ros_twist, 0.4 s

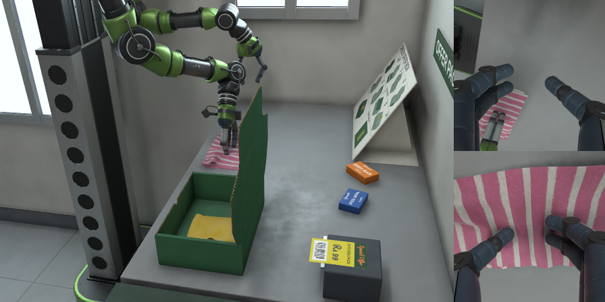R 372 5 17, 0 0 -100, 0 100 0, 36, tips 0 -27 145, 12 27 146, -12 26 146. L 391 261 162, 0 1 -100, 96 27 0, 37, tips 0 27 146, 12 -27 146, -12 -26 147. Base. Camera 742 -1300 724, -24 85 -47, 97 25 -5

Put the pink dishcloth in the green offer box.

right_twist: {linear: {x: 0.001, y: -0.001, z: -0.001}, angular: {x: -0.01, y: 0.00, z: 0.00}}
right_gripper: {position: 0.023}
right_thumb: {thumb_x: 0.000, thumb_y: 0.014, thumb_z: 0.000}
right_index: {index_x: 0.000, index_y: -0.009, index_z: 0.000}
right_middle: {middle_x: 0.000, middle_y: -0.011, middle_z: -0.001}
left_twist: {linear: {x: 0.000, y: 0.000, z: 0.000}, angular: {x: 0.00, y: 0.00, z: 0.00}}
left_gripper: {position: 0.037}
left_thumb: {thumb_x: 0.000, thumb_y: 0.000, thumb_z: 0.000}
left_index: {index_x: 0.000, index_y: 0.000, index_z: 0.000}
left_middle: {middle_x: 0.000, middle_y: 0.000, middle_z: 0.000}
cmd_vel: {linear: {x: 0.000, y: 0.000}, angular: {z: 0.000}}
